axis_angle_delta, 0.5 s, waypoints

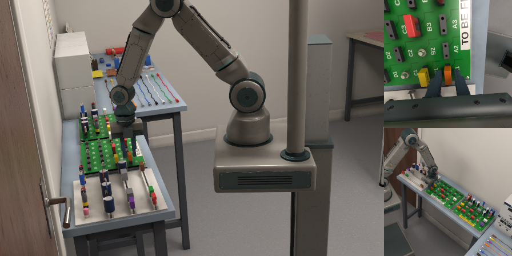R 479 -34 50, 1 0 -100, -95 -31 -1, 24. Base. Camera 104 1454 725, 9 -93 -36, -100 -7 -6

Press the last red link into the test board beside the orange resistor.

position: -1.4 3.2 3.4
base: 0.0 0.0 0.0
